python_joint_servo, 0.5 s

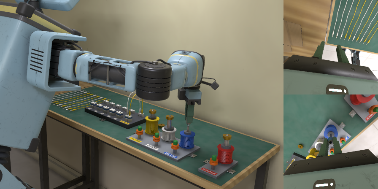R joints 108 82 -82 103 -91 89 -121, 439 -499 125, 1 0 -100, -63 -78 -1, 16. L joints 131 82 -100 132 94 -92 50, 360 365 161, -1 0 -100, 0 -100 0, 39. Torso joints 396. Base. Camera -591 -1207 605, 70 65 -30, 69 -73 3
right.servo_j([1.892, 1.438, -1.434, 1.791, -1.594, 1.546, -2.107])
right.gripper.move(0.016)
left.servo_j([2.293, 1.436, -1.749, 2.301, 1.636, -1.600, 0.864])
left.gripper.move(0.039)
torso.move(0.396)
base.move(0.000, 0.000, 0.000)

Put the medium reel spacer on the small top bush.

right.servo_j([1.969, 1.437, -1.568, 1.789, -1.597, 1.486, -2.106])
right.gripper.move(0.000)
left.servo_j([2.294, 1.436, -1.748, 2.302, 1.637, -1.601, 0.864])
